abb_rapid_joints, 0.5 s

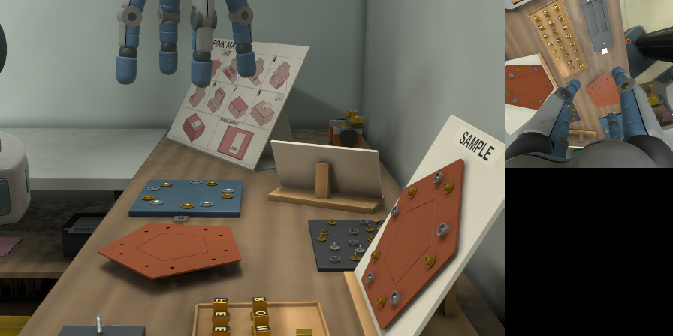R joints 84 -49 -7 106 0 80 -125, 317 -334 302, 0 0 -100, 0 100 0, 84, tips 0 -35 169, 68 0 167, 0 68 167, -68 0 167. Torso joints 579. Base. Camera 81 -976 358, 42 87 -26, 90 -44 0
MoveAbsJ [84.2,-49.1,-6.7,106.2,0.0,80.4,-125.2], vmax, fine, tool0;
g_MoveTo 84.2;
Set_thumb [0.0,-35.2,168.8];
Set_index [68.0,0.0,166.8];
Set_middle [0.0,68.0,166.8];
Set_ring [-68.0,0.0,166.8];
Set_torso [578.7];
Set_base [0.0,0.0,0.0];

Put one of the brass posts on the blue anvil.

g_MoveTo 0.0;
Set_thumb [0.0,21.2,147.7];
Set_index [25.7,0.0,163.3];
Set_middle [0.0,24.3,162.9];
Set_ring [-25.7,0.0,163.3];
Set_base [0.3,0.0,0.0];
